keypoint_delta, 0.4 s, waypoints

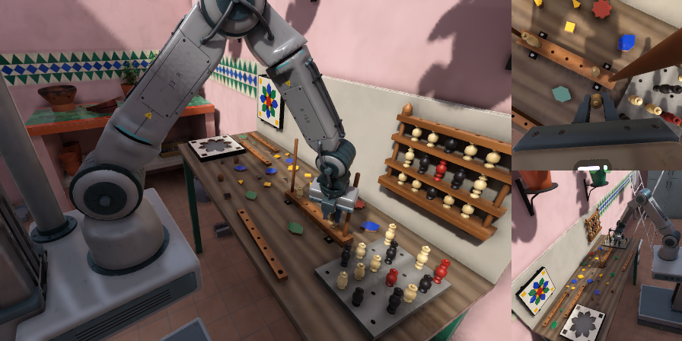R 214 454 574, 17 94 29, 86 0 -51, 21. Base. Camera 564, 0 48 88, 100 -1 0

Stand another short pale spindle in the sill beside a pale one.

R461523631494500492462501524 B500500500
